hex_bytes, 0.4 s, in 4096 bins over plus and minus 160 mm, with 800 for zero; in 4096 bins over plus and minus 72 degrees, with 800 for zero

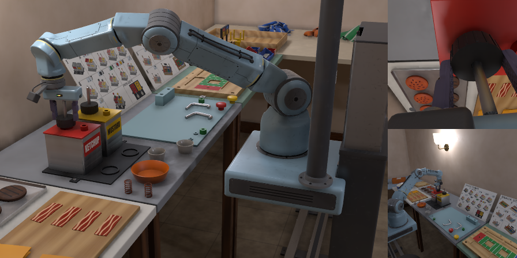R -402 533 1414, 0 100 0, 99 0 -16, 52. Base. Camera 688, 0 38 93, 100 1 0

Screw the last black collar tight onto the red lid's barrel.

8F086F80D8017F4D70539800800800
